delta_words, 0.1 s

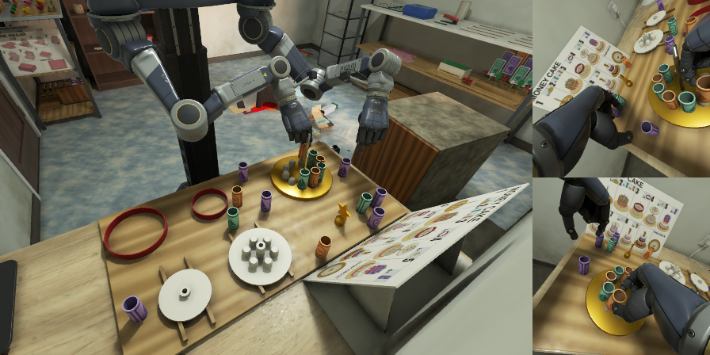R 149 489 688, 25 97 5, 33 -4 -94, 12, tips 15 28 124, 16 65 125, 6 45 62, -10 42 56, -22 42 51. L 307 455 640, -1 100 -3, 24 3 97, 29, tips 15 -16 124, 15 -77 126, 7 -44 74, -10 -40 66, -22 -39 59. Base. Camera 607, 3 69 73, 100 -5 0

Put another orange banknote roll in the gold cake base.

R down 21 tipaway 0 close 12t502512497i501488497m500500500r500500500l500500500 L right 0 open 1t500500500i500500500m500500500r500500500l501500500 B500500500
